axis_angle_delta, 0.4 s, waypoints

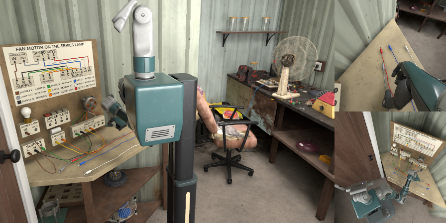R 94 -631 891, 31 -47 -83, -93 3 -37, 23, tips 17 20 107, 17 74 107, 6 43 74, -10 40 66, -21 39 60. Base. Camera 248 788 1520, -31 -88 -35, -94 34 0

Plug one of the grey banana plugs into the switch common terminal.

position: -5.8 -1.5 -2.3; rotation: 0.16 0.79 -0.59 21.7; gripper: 2.4; thumb: 0.0 -0.1 0.0; index: 0.0 0.0 0.0; middle: 0.0 0.0 0.0; ring: 0.0 0.0 0.0; little: 0.0 0.0 0.0
base: 0.0 0.0 0.0
